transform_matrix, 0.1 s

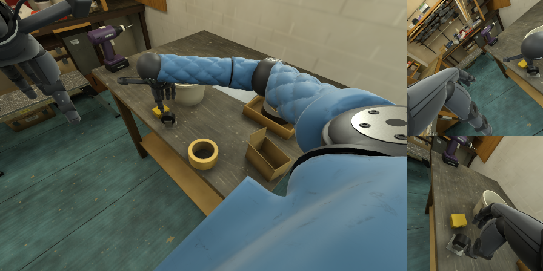R 591 -318 123, 0 0 -100, 71 -70 0, 52, tips 17 13 123, 27 81 125, 6 81 124, -16 81 121. L 467 -51 346, 0 0 -100, -100 0 0, 96, tips 17 13 122, 29 -106 123, 6 -107 125, -18 -107 121. Camera 98 -55 552, 48 -45 -75, -69 -73 0
right matrix: 0.700 0.714 0.002 0.591 0.714 -0.700 0.001 -0.318 0.002 0.001 -1.000 0.123; gripper: 0.052; thumb: 0.017 0.013 0.123; index: 0.027 0.081 0.125; middle: 0.006 0.081 0.124; ring: -0.016 0.081 0.121
left matrix: 0.002 -1.000 -0.002 0.467 -1.000 -0.002 0.001 -0.051 -0.001 0.002 -1.000 0.346; gripper: 0.096; thumb: 0.017 0.013 0.122; index: 0.029 -0.106 0.123; middle: 0.006 -0.107 0.125; ring: -0.018 -0.107 0.121

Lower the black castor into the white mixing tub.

right matrix: 0.693 0.721 0.003 0.591 0.721 -0.693 0.006 -0.319 0.006 -0.002 -1.000 0.098; gripper: 0.051; index: 0.026 0.081 0.124; ring: -0.015 0.081 0.121
left matrix: 0.002 -1.000 -0.001 0.467 -1.000 -0.002 0.000 -0.051 0.000 0.001 -1.000 0.346
